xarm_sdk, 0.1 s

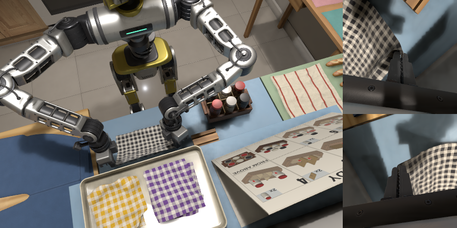R 481 -230 976, 35 0 -94, -94 -1 -35, 2. L 483 33 978, 35 0 -94, 85 42 32, 2. Base. Camera 713 -22 1849, -38 7 -92, 28 96 -4
right.set_servo_cartesian([481.5, -229.7, 976.3, -159.7, -0.3, -89.7])
right.set_gripper_position(15)
left.set_servo_cartesian([482.7, 33.5, 978.0, 161.0, 8.5, 113.5])
left.set_gripper_position(14)
base.move(0.0, 0.0, 0.0)

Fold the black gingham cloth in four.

right.set_servo_cartesian([495.4, -229.5, 965.2, -158.9, -0.4, -89.7])
right.set_gripper_position(1)
left.set_servo_cartesian([495.7, 33.7, 967.0, 160.5, 8.7, 113.5])
left.set_gripper_position(17)
